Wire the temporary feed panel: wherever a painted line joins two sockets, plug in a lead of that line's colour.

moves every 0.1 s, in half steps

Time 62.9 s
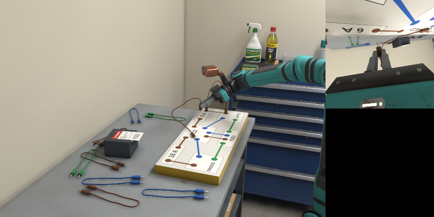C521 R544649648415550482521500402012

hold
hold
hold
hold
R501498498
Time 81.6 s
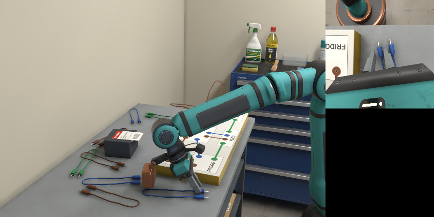C521 R530672508549587494488500401023

hold
hold
hold
R502498501500500500477
hold
hold
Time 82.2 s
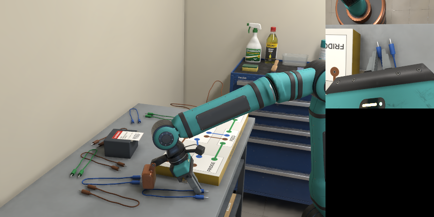C521 R530673508549587494488500401013

hold
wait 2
R502482501
R504460499
R512420496501500504500
R523388488501498509500
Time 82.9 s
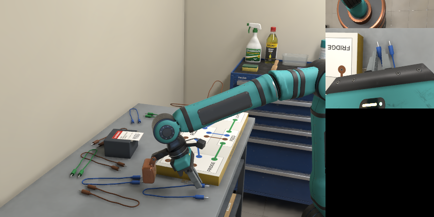C521 R531665508548588494488500401012

R539360483501498515500
R552346477503498522500
R559340475502498526500
R564338472503496528500
R564338472503496528500
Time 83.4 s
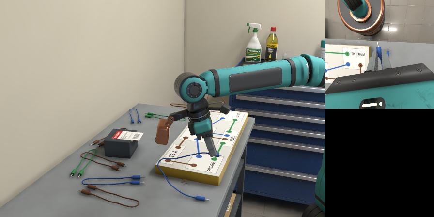C521 R542632503531595497490500401012

R564340472503496528500
R556344476503496528500
R549350480501496528500
R533366488501496530500
R521382494501496530500
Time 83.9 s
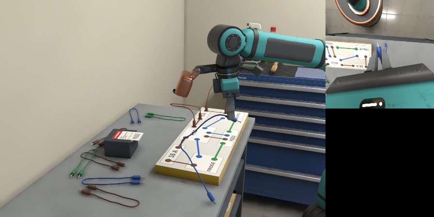C521 R552600498510600500493500400012

R509402499503496530500
R504414501503496530500
R501416511503498530500
R499412521501498530500
R497408541501496530500
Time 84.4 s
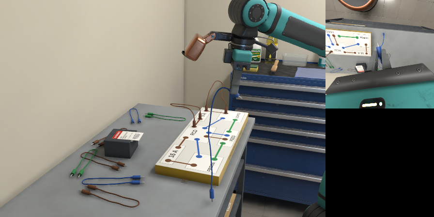C521 R552580500487599501495500400012

R494410563503496530500
R492430584503496530500
R490456596502496532500
R489480604502496532500
R491494606503498530500
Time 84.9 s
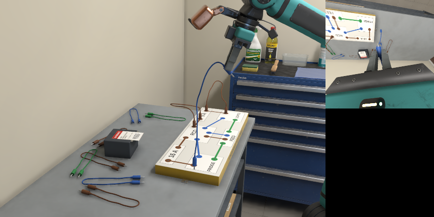C521 R550569519465594500498500400012

R489502606501498528500
R489506606501498521500
R489510606501498515500
R491518604501500511500
R491536606502500507500
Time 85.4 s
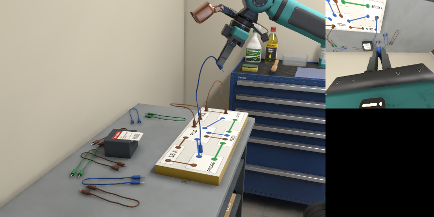C521 R547571541453588500500500400012

R492556609501500509500
R497578613502500513500
R501592614501500521500
R505598613501498530500
R505602613501498536500
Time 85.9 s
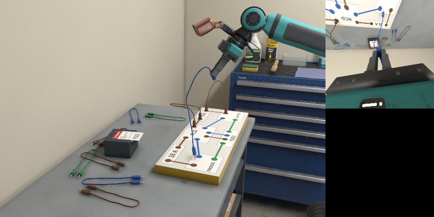C521 R546589565441581499501500400012

R507600614502498540500
R507600614501500542500
R508600616501500542500
R508602618502500540500
R507604620501500536500
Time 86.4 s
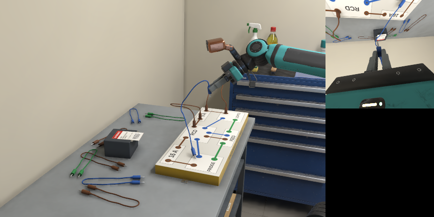C521 R546610590419559497503500400012

R507602620500500527500
R507602620500500519500
R506600616
R508598604
R507598589
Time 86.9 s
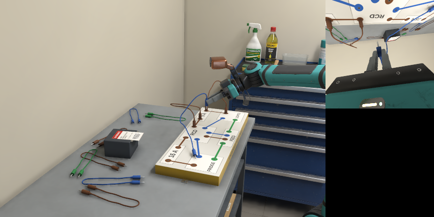C521 R547632614413549497504500400012

R507590563
R504582539
R503562518
R503542505
R503522499
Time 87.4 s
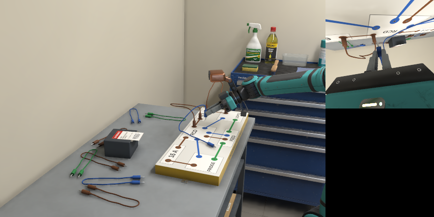C521 R548647621413550497503500400012

hold
hold
hold
hold
hold
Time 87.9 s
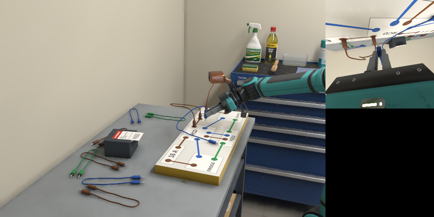C521 R548648621413550497503500400012

hold
hold
R503496499
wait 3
R499508497
R497520497499500502500
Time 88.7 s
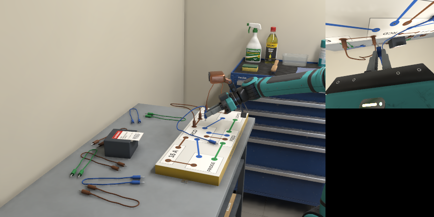C521 R547649621413550497503500400012

R497532497
R499536497
R501532498
R501528498
R501524498
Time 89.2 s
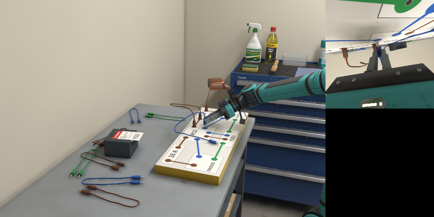C521 R547656620413549497503500400012

R501524498
R503526499
R502530501
R502526501
R502524501
